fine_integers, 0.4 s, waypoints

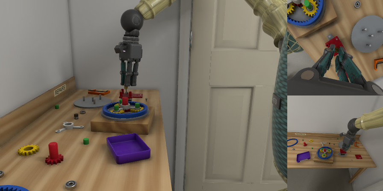R 661 -281 104, 6 7 -100, 78 -62 0, 13. Camera 392 642 295, 21 -94 -25, -98 -22 0
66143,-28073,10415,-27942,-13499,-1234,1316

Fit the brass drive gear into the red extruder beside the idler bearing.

66007,-28168,10135,-27942,-13497,-1239,35
